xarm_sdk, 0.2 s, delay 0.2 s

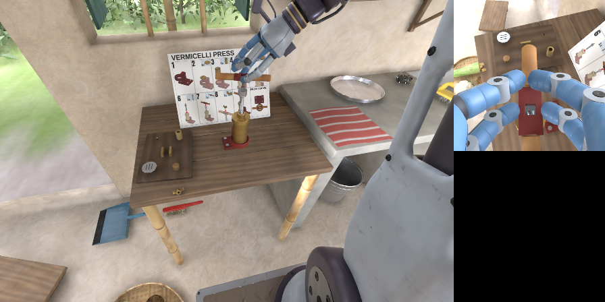R 812 26 336, 19 66 -72, 97 -26 1, 1, tips 19 -10 143, 18 7 143, -18 18 146, -18 -17 147. Camera 309 173 568, 68 -15 -72, -21 -98 0
arm.set_servo_cartesian([811.7, 26.1, 336.4, 178.8, -43.7, 75.9])
arm.set_gripper_position(7)
arm.move_thumb(18.6, -10.3, 143.4)
arm.move_index(18.4, 6.7, 142.8)
arm.move_middle(-18.4, 18.3, 146.4)
arm.move_ring(-18.4, -17.0, 146.7)

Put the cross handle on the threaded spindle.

arm.set_servo_cartesian([811.4, 25.4, 326.3, 178.9, -44.4, 75.8])
arm.move_thumb(18.6, -10.7, 143.6)
arm.move_index(18.4, 6.5, 142.6)
arm.move_middle(-18.4, 7.0, 142.9)
arm.move_ring(-18.4, -4.8, 142.2)
